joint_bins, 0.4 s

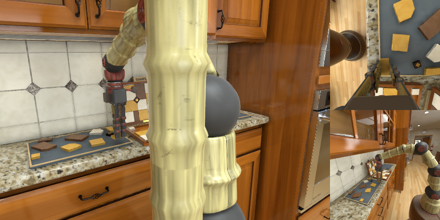R joints 22 6 22 82 0 69 -97, 561 -213 61, 0 0 -100, 97 -26 0, 26. Torso joints 28. Base. Camera -121 322 351, 61 -76 -23, -78 -63 -2

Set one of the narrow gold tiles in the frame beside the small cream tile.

153 156 119 98 128 138 110 41 128 128 128 128
